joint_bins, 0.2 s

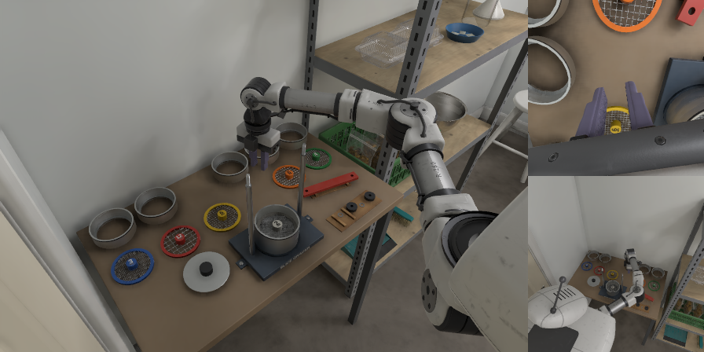R joints 45 97 -96 76 -81 86 -79, 840 -81 115, -1 1 -100, -95 -32 1, 24. Torso joints 676. Base. Camera 197 394 809, 58 -44 -68, -62 -79 -2

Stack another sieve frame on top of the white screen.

130 129 129 132 128 128 130 56 128 157 128 128
